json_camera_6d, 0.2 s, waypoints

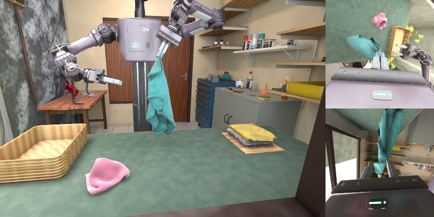R -212 -125 794, 98 21 6, -5 -7 100, 40. L -14 -250 780, -44 90 1, -86 -42 -29, 3. Base. Camera 453, 0 -96 -27
{"right": {"position": [-0.212, -0.125, 0.794], "rotation": [-0.215, 0.975, 0.055, -0.047, -0.066, 0.997], "gripper": 0.040}, "left": {"position": [-0.014, -0.250, 0.780], "rotation": [0.256, 0.135, -0.957, -0.859, -0.422, -0.289], "gripper": 0.003}, "base": [0.000, 0.000, 0.000]}

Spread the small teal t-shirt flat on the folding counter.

{"right": {"position": [-0.185, -0.125, 0.802], "rotation": [-0.170, 0.985, -0.020, -0.009, 0.019, 1.000], "gripper": 0.037}, "left": {"position": [-0.014, -0.250, 0.780], "rotation": [0.256, 0.135, -0.957, -0.859, -0.422, -0.289], "gripper": 0.005}, "base": [0.000, 0.000, 0.000]}
